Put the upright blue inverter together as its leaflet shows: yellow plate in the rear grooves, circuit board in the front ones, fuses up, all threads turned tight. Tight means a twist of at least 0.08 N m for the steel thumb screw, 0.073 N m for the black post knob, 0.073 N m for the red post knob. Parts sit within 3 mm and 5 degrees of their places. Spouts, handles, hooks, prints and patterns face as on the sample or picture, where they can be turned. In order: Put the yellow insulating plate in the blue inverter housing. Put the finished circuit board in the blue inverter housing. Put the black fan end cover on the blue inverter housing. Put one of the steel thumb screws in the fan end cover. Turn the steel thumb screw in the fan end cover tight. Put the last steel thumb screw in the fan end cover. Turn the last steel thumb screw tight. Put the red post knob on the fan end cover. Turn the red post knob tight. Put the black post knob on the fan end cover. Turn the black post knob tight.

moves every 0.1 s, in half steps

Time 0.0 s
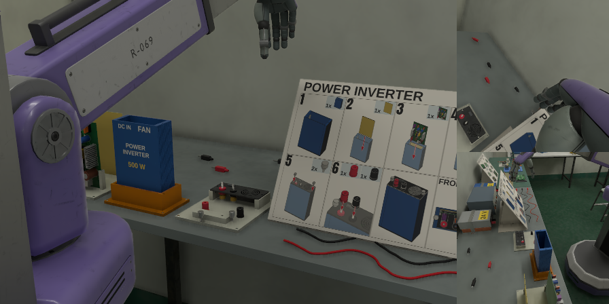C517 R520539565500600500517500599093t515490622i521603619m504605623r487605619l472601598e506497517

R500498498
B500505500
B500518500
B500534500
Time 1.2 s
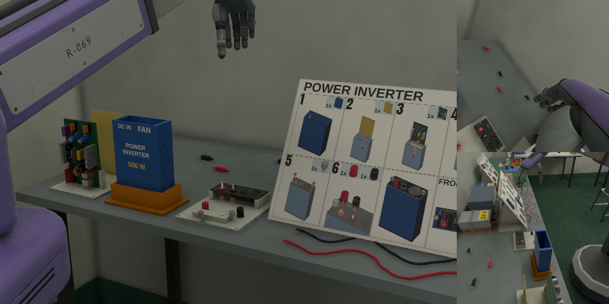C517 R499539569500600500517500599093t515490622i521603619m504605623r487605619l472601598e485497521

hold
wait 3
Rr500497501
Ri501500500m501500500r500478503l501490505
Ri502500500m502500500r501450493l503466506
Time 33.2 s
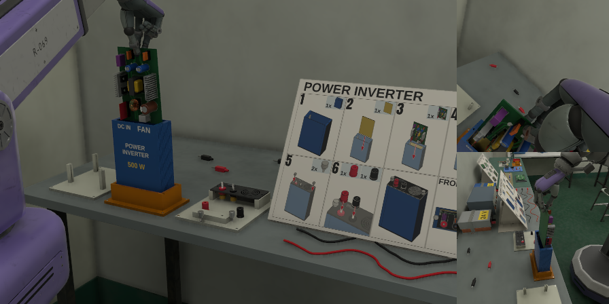C517 R451543590497600501539500592000t515544621i524557621m507555622r492529564l483531557e441500539

R504502504500506498500
R502504502
R502506500
R502506498
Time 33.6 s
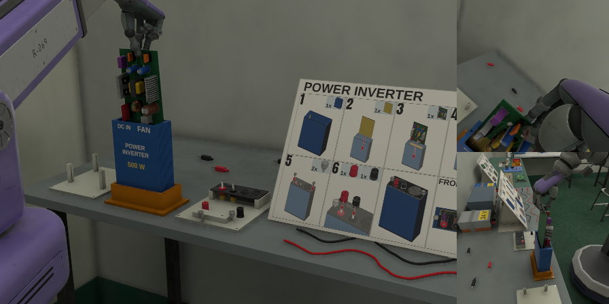C517 R451544591498600501541500591000t515544621i524557621m507555622r492529564l483531557e440501540

R502506498
R502506498
R502506498
R502506498t500519490i498491497
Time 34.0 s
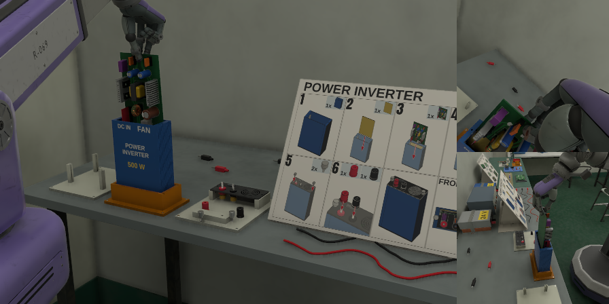C517 R451546591498600501541500591000t515544621i524557621m507555622r492529564l483531557e440503540

hold
R502500498
hold
R500496498
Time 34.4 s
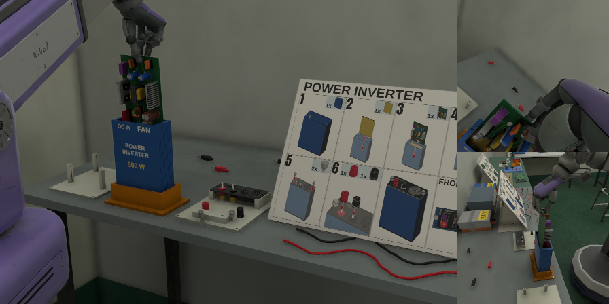C517 R451547591498600501541500591000t515544621i523557621m507555622r492529564l483531557e440504540

hold
hold
R502500498
R502506500
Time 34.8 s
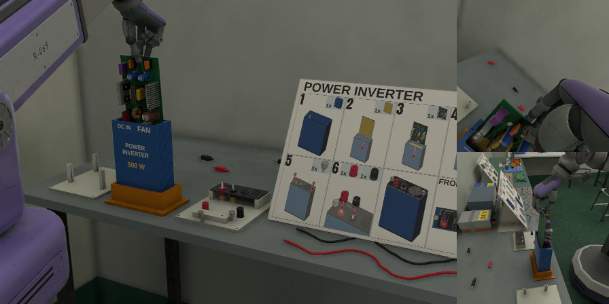C517 R451548592498600501541500591000t515544621i523557621m507555622r492529564l483531557e440504540

R504514502
R504524504
R504534504
R504542502
